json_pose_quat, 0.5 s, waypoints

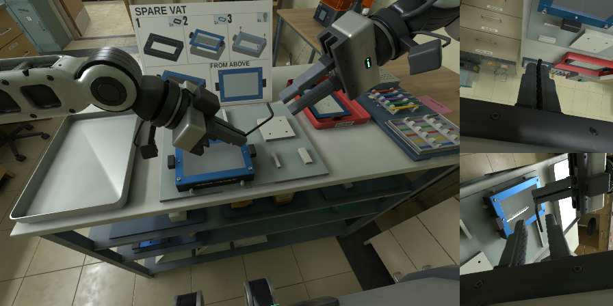R 363 -160 223, -2 77 -63, -1 63 77, 24. L 357 -70 158, 1 -77 -63, 100 1 0, 3. Base. Head -10 50. Camera 116 -13 411, 63 -11 -77, -17 -99 0
{"right": {"position": [0.363, -0.160, 0.223], "rotation": [0.006, 0.007, -0.903, -0.429], "gripper": 0.024}, "left": {"position": [0.357, -0.070, 0.158], "rotation": [0.307, 0.635, 0.643, -0.300], "gripper": 0.003}, "base": [0.000, 0.000, 0.000], "head": [-0.168, 0.879]}

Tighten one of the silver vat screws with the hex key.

{"right": {"position": [0.362, -0.103, 0.179], "rotation": [0.002, 0.008, -0.903, -0.429]}, "left": {"rotation": [0.306, 0.635, 0.643, -0.300], "gripper": 0.000}}
